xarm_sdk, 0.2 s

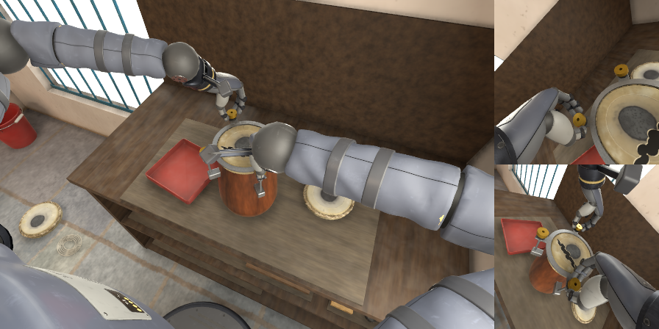R 467 -65 295, -1 0 -100, 88 48 0, 22, tips 17 29 124, 23 65 124, 6 66 125, -10 43 56, -22 42 51. L 610 81 296, 0 0 -100, -96 29 0, 26, tips 16 -26 124, 24 -67 125, 7 -67 126, -10 -41 62, -22 -41 55. Base. Camera 143 -209 789, 53 29 -80, 43 -90 -4
right.set_servo_cartesian([467.2, -65.3, 295.4, -179.8, -0.3, 118.8])
right.set_gripper_position(193)
right.move_thumb(16.7, 28.8, 124.0)
right.move_index(22.8, 65.0, 124.3)
right.move_middle(5.8, 66.3, 124.8)
right.move_ring(-10.4, 43.2, 56.0)
right.move_little(-21.8, 41.9, 50.6)
left.set_servo_cartesian([610.2, 80.5, 295.6, 179.9, 0.1, -106.8])
left.set_gripper_position(229)
left.move_thumb(15.6, -26.2, 124.4)
left.move_index(24.4, -66.8, 125.4)
left.move_middle(6.7, -67.4, 125.6)
left.move_ring(-9.9, -41.0, 61.6)
left.move_little(-21.6, -40.6, 54.8)
base.move(0.0, 0.0, 0.0)

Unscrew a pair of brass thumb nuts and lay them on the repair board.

right.set_servo_cartesian([468.5, -64.6, 296.2, -179.7, 0.0, 98.2])
right.set_gripper_position(63)
right.move_thumb(18.0, 33.1, 123.2)
right.move_index(22.4, 62.8, 123.7)
right.move_middle(5.8, 65.0, 124.4)
right.move_ring(-10.6, 43.5, 55.9)
right.move_little(-21.0, 41.1, 51.2)
left.set_servo_cartesian([611.1, 80.6, 295.8, 179.8, 0.1, -126.4])
left.set_gripper_position(228)
left.move_thumb(15.4, -26.4, 124.3)
left.move_index(23.5, -66.8, 125.4)
left.move_middle(6.7, -67.4, 125.5)
left.move_ring(-9.9, -40.4, 63.5)
left.move_little(-21.4, -40.6, 55.8)
